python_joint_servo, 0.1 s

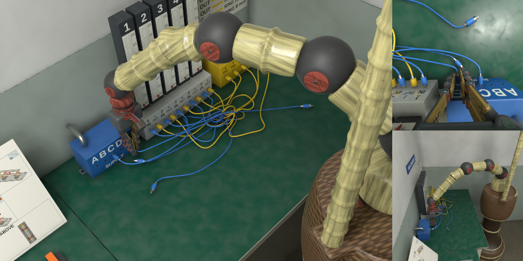R joints -41 60 19 54 0 45 18, 607 499 59, 2 1 -100, -39 92 0, 12. Torso joints 330. Base. Camera -396 584 1186, 64 -20 -74, -36 -93 -6
arm.servo_j([-0.714, 1.051, 0.332, 0.941, -0.006, 0.792, 0.317])
arm.gripper.move(0.012)
torso.move(0.330)
base.move(0.000, 0.000, 0.000)

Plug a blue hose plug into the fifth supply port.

arm.servo_j([-0.709, 1.071, 0.317, 0.914, -0.009, 0.794, 0.314])
arm.gripper.move(0.000)
